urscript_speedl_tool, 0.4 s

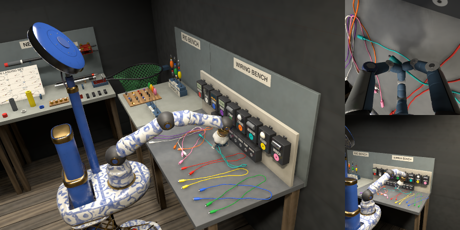R 167 1062 1474, -14 88 45, 23 47 -86, 1, tips 0 -9 130, 9 2 134, -7 1 134. Base. Camera 1930, -5 49 87, 99 10 0

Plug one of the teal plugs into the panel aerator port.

speedl(in_tool([0.037, 0.114, -0.094, -0.17, 0.70, 1.23]), a=5)
rq_move(246)
set_thumb([0.000, 0.010, -0.008])
set_index([-0.013, -0.006, -0.014])
set_middle([0.011, -0.006, -0.013])
set_base([0.000, 0.000, 0.000])
